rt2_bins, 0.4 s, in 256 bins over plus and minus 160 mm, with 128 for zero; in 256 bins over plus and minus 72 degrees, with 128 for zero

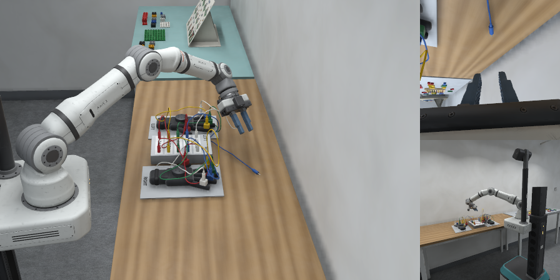R 729 222 158, 27 -69 -67, 93 37 -1, 28. Base. Camera 247 -1302 1051, 19 84 -51, 98 -22 1

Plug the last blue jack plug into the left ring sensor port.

0 134 125 64 120 125 129 189 128 128 128
